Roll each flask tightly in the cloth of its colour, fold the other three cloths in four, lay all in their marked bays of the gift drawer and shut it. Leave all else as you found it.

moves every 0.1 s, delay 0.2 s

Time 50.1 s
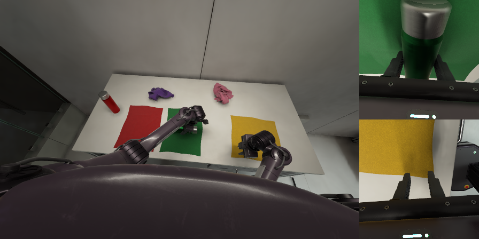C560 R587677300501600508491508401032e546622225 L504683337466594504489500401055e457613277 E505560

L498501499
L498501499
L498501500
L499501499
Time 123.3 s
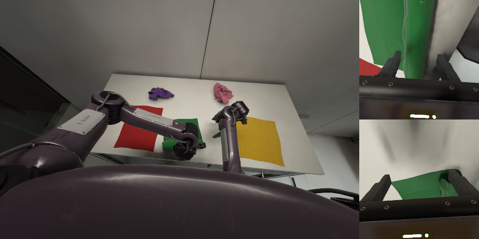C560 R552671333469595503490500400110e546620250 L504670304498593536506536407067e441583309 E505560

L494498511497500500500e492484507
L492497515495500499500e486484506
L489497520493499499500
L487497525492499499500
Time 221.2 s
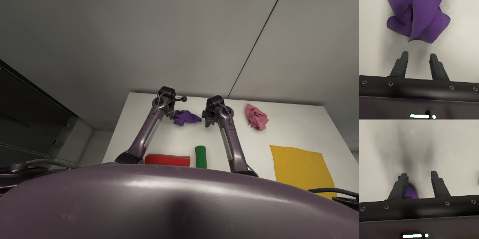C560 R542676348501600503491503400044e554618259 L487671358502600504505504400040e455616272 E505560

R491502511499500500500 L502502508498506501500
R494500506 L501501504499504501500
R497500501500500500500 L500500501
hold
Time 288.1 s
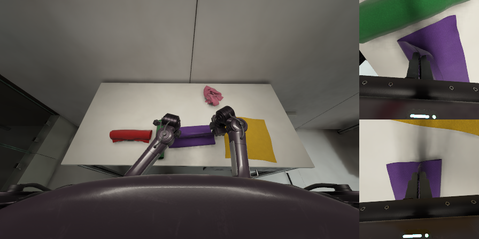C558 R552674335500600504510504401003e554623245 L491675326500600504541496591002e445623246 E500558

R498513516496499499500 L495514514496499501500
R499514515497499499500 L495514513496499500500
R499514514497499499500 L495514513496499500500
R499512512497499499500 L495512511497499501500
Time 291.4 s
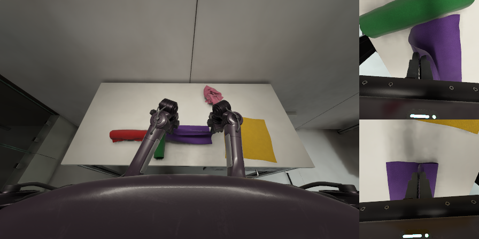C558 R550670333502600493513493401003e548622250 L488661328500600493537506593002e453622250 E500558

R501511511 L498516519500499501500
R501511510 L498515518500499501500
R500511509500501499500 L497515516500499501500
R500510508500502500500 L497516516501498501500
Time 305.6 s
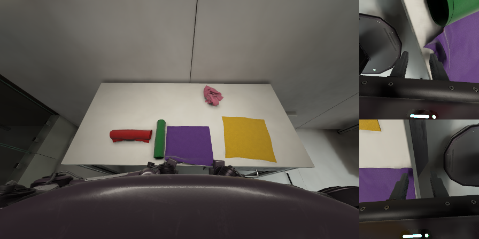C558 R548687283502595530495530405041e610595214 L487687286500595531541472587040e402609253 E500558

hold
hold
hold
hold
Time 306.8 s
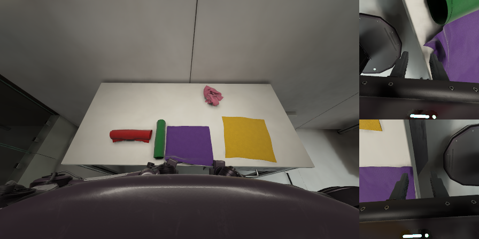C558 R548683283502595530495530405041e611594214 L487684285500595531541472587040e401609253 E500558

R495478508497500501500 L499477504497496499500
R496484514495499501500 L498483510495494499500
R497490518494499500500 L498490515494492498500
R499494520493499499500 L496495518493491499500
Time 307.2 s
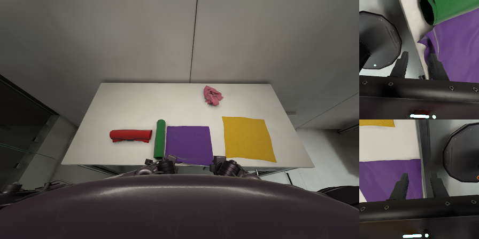C558 R546675287500597526495526404041e603598207 L487674288500596526536475590040e403612241 E500558

R498496524493499499500 L496496523494490499500
R497497526493499500500 L496496526494490499500
R496498530493499500500 L496497529493490499500
R495499531492499500500 L497499530492490499500
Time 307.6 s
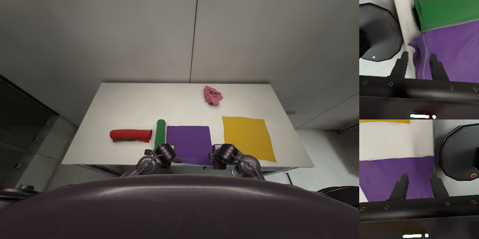C558 R546673298500599516497516401041e569615206 L486673298499599516521485596040e420619228 E500558

R496503531493499500500 L499504530493491499500
R496508529494499500500 L499509528494491499500
R498510523495499499500 L499510523496493499500
R498510516497499499500 L500510518497495499500
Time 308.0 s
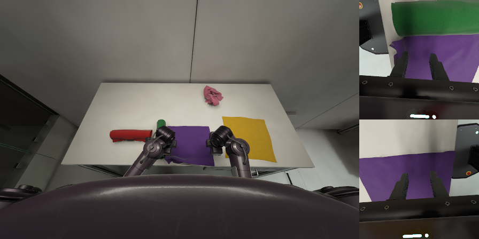C558 R544675311500600504498504400041e552622223 L485675311499600503507497600040e438623232 E500558

R499508510498500500500 L499507511498496499500
R499504506 L499504506
R499501502500500500500
hold
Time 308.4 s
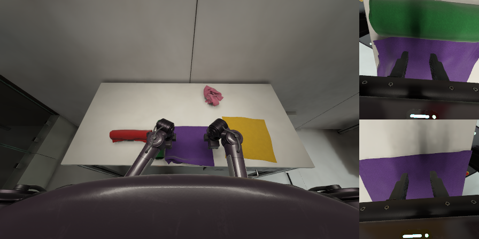C558 R544678317500600500499500400041e552623230 L484678317501600500501500600040e443623236 E500558

L500499500
hold
hold
hold
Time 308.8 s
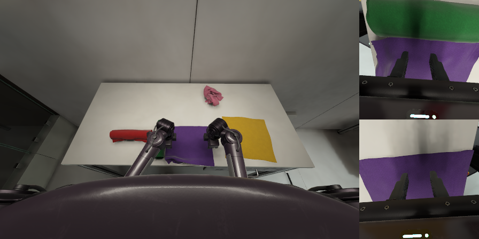C558 R544678317500600500499500400041e553623231 L485679317501600500501500600040e443623236 E500558

R500501499 L499501499
R500503499 L499503499
R500507499 L500507498
R500510499 L500510498500499501500
R499513499 L500513499
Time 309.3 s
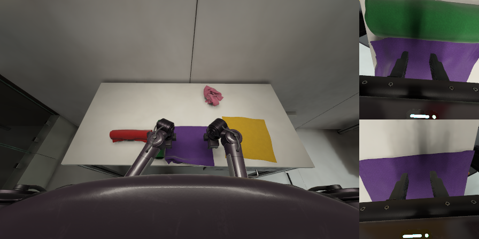C558 R544680317500600500499500400041e554623231 L485680317501600500501500600040e443623236 E500558

R500514499 L500513499
R500513499 L500513498
R500510499 L500511498
R499507498 L500507498
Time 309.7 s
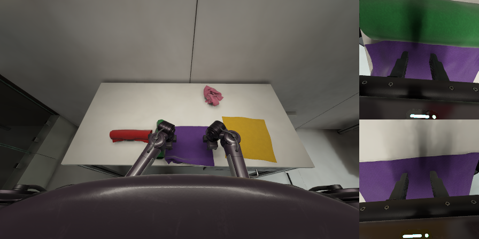C558 R544686317500600500499500400041e559623231 L485686317500600500500500600040e443623237 E500558

R499504499 L499504499
L499502499
hold
hold
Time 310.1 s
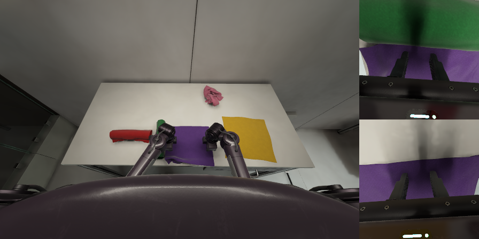C558 R544689317500600500499500400041e560623232 L484689317500600500500500600040e443623237 E500558

R500500499 L500500499
R500502499 L500501499
R500503499 L500502499
R499503499 L500503499
L500504499
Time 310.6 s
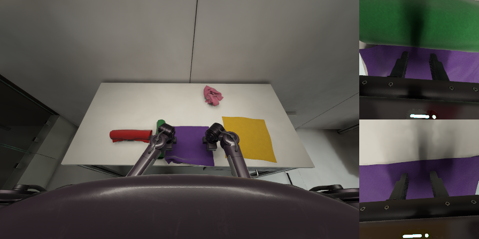C558 R544689317500600500499500400041e561623232 L485689317500600500500500600040e443623237 E500558

hold
hold
L499503499
hold
hold
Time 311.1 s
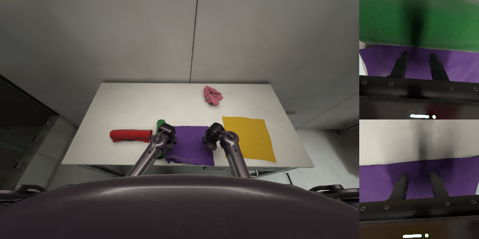C558 R544689318501600500499500400041e561623233 L485689318500600500500500600040e443624238 E500558

R499503499500500501493 L500503499500500500493
hold
hold
R500502498
R500502498500500500493 L499503498500500500493
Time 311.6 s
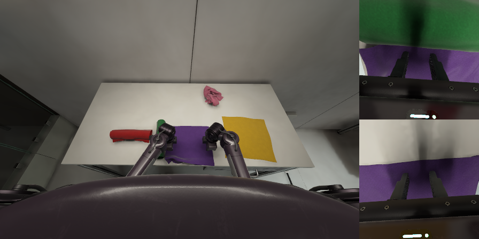C558 R544689318500600500499500400034e560623233 L485689318500600500500500600033e443624238 E500558

hold
R500503499500500500493 L499503498500500500493
hold
R500503498500500500493 L499503498500500500493
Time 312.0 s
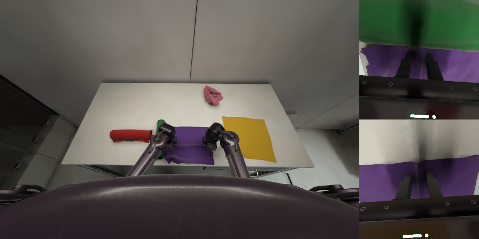C558 R544689318500600500499500400020e561623233 L485689318500600500500500600019e443624238 E500558

hold
R500503498500500500495 L499503499499500500496
hold
R500503498500500500497 L499503498500500500497
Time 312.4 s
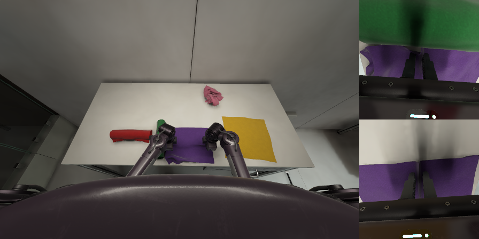C558 R544689318500600500499500400007e561623233 L485689318500600500500500600007e443624238 E500558

hold
L499503498500500500497
hold
R500503498500500501497 L499504498
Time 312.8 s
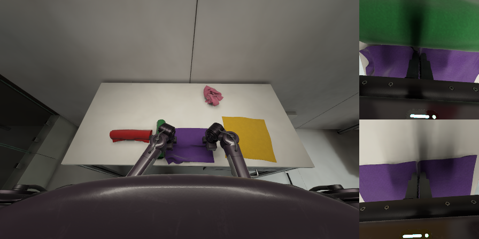C558 R544689317500600500499500400002e561623233 L485689318500600500500500600002e443623238 E500558

L499504498499500500504
hold
R500503498500499500504 L499503498
hold
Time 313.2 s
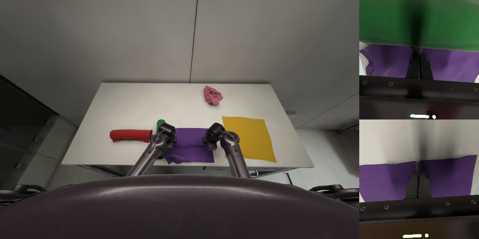C558 R544689318500600501499501400002e561623233 L485689318500600500500500600002e444624238 E500558

R500504498
L499504498
hold
hold
hold
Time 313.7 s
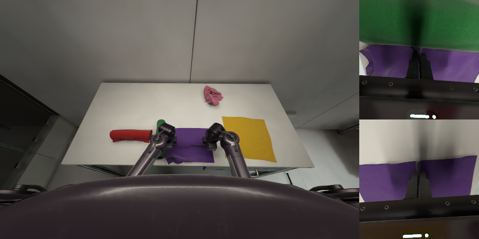C558 R544689318500600501500501400002e561623233 L485689318500600500501500600002e444623238 E500558

hold
L499503498
hold
L499504498
hold
hold
hold
L499503498
hold
L499504498
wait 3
Re499500497
Re497500494
hold
Re498499495
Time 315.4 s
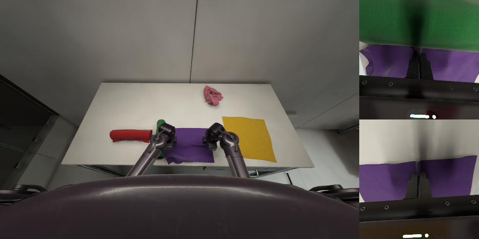C558 R544689318500600501500501400002e560623231 L485689318500600500501500600002e444624238 E500558

hold
R500503498 L499502498
R500500499 L499500498
R500496499 L499495499
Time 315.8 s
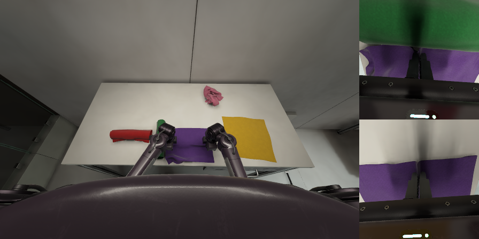C558 R544689318500600501500501400002e559623230 L485689318500600500501500600002e444623238 E500558

R500490500 L500489500
R500484500499501499500 L500484500
R500480501 L500481501501500500500
R501479502500500500500 L500479501
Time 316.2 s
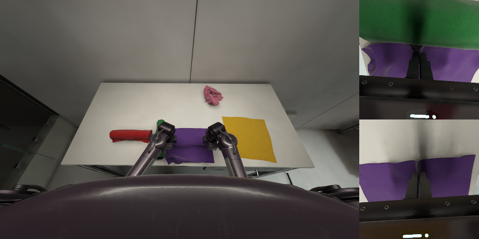C558 R544685317500600500499500400002e557623229 L485685318500600499500501600002e443623237 E500558

R501479502e494500499 L501479501
R501479501501500500500e497500498 L502479502502500500500
R501478501503500500500 L502479502503500500500
R502478501504500500500 L501479502504500500500
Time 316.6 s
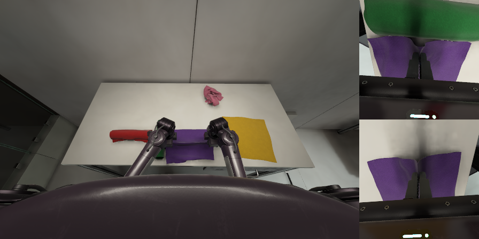C558 R544676318500600500499500400002e555623229 L485676319500600501500499600002e443623238 E500558

R502479501504500499500 L502479501504500500500
R502479502504500499500 L502479501504500500500
R503479502504500500500 L502479502504500500500
R503479501504500500500 L503478502504500500500
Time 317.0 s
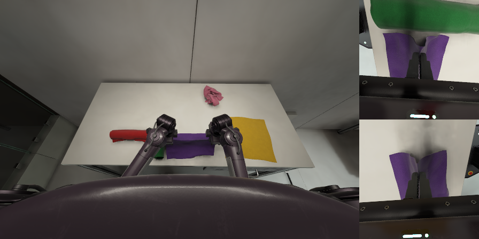C558 R545666320501600507499507400002e554623227 L486666320500600507500493600002e440623238 E500558

R503479501504500500500 L503478502504500500500
R503479501504500500500 L503480501503500500500
R503480501503500500500 L504481500503500500500
R503483501503500500500 L503482501503500500500
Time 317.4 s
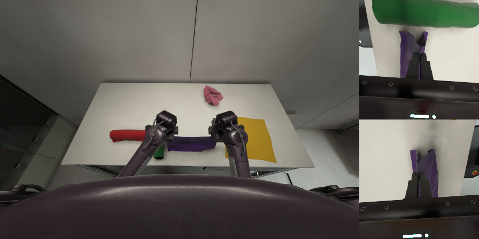C558 R547657321500599513499513401002e552623226 L488657321500599513500487599002e438623241 E500558

R503486500503500500500 L502486501503500500500
R502491499 L502491500
R501494500501500500500 L501494499501500500500
hold
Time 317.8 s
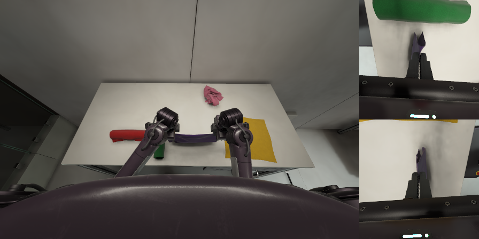C558 R548651321500599516499516401002e551623226 L489651321500599517500483599002e437623243 E500558

hold
hold
L500499499
hold
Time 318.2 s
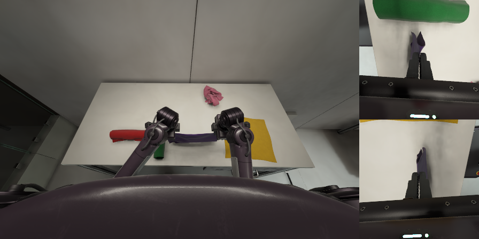C558 R548650321500599517499517401002e551623226 L489650321500599517500483599002e437623243 E500558

hold
hold
hold
hold
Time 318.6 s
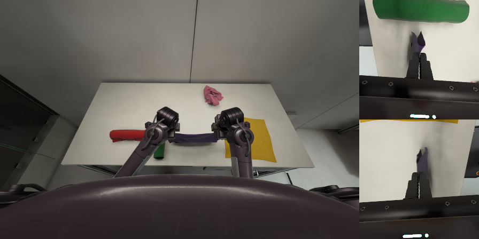C558 R548650321500599517499517401002e551623226 L489650321500599517500483599002e437623243 E500558

hold
hold
hold
R500499501 L500499501
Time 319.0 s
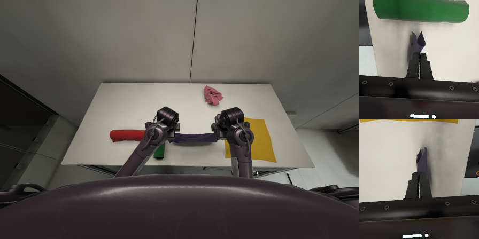C558 R548650321500599517499517401002e551623226 L489650321500599517500483599002e437623243 E500558

R500498504 L500499504
R500498508 L499499509
R500499513 L499499514
R500499518501500500500 L500499518501500500500
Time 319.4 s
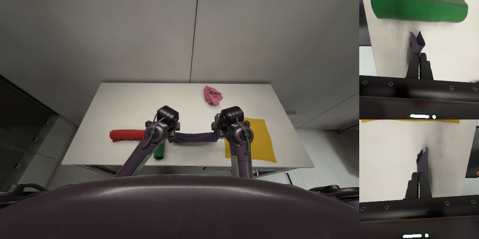C558 R549650324500599517499517401002e551623229 L489650324500599517501483599002e438623245 E500558

R501498522 L500499522
R501498523 L499499524
R500499524 L500499524
R500501524 L500501524
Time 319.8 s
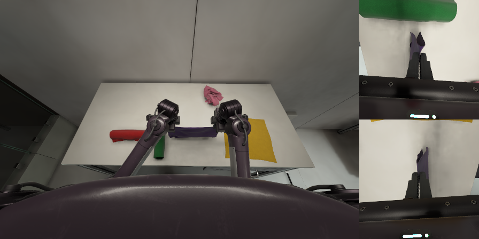C558 R549650333500599517499517401002e551623238 L489650334500598517501483598002e443622251 E500558

R500504522 L500504522
R499510512 L499510512
R499516501 L499516501
R499519491502500500500 L499520491502500500500
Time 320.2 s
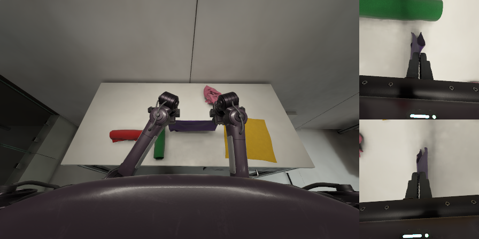C558 R549652342500599517499517401002e552623245 L489652342500599517501483599002e446621256 E500558

R500520486504500500500 L500520486503500499500
R500519483505500500500 L499518484505500499500
R499518483505500500500 L499517483506500500500
R499516482505500500500 L499517482505500500500
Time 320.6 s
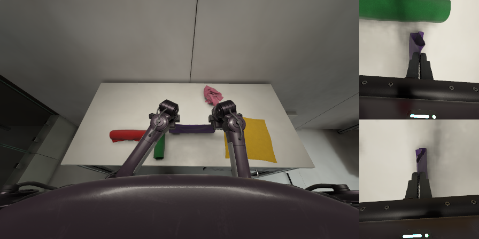C558 R549661338500598522499522402002e556623237 L489661338501598522500478598002e442622250 E500558

R500516482505500500500 L500517482505500500500
R500515481506500500500 L500516481505500500500
R500515481506500500500 L500515481505500500500
R499516481506500500500 L500515481506500500500
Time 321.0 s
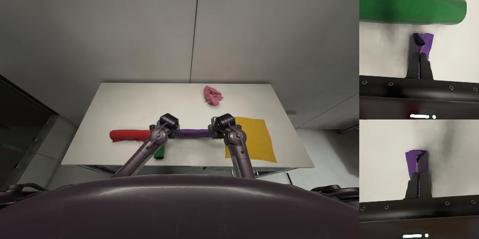C558 R549669330501596529499529404002e564622225 L489669330500596529500471596002e432622244 E500558

R499517482506500500500 L500516481506500500500e472493500
R499516483506499500500 L499517483506500500500
R499516483506499501500 L499517483506500499500
R500516482507500501500 L500516482507500499500
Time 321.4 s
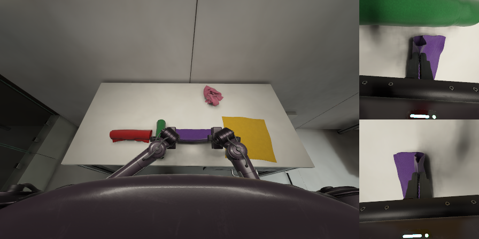C558 R549676323501593538500538407002e577617216 L489676323500593538500462593002e420619245 E500558

R500515480507500500500 L500515480507500500500
R500512478505500499500 L499512479505500500500
R500509478503500500500 L499509479503500500500
R500506480502500500500 L499507481
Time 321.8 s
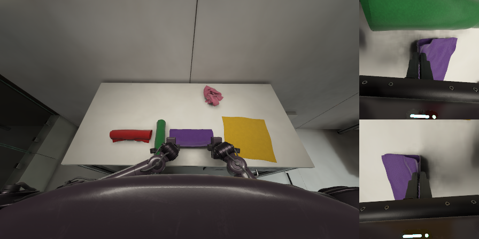C558 R549683314500589546500546411002e588611210 L489683315501589546500454589002e412615249 E500558

R499504484 L500505484e496497505
R500502489 L500502488
R499501493 L499501493
hold
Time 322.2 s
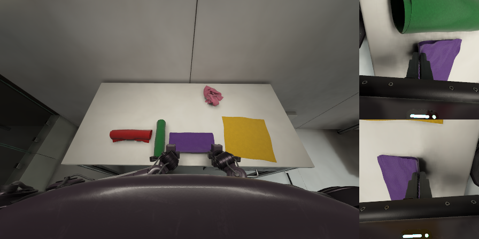C558 R549685308500588548500548412002e591608207 L489686308501588547500453588002e410614251 E500558

L500500498
R500500499
L500499499
R500499499500500500532 L500499499500500500532
hold
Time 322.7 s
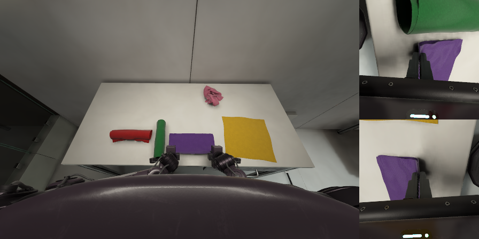C558 R549686307500588547500547412002e591607207 L489686307500588547500453588002e409614251 E500558

R500499498 L500499498
R500500496 L500499496
R500500495 L499499495
R500500494 L499499494
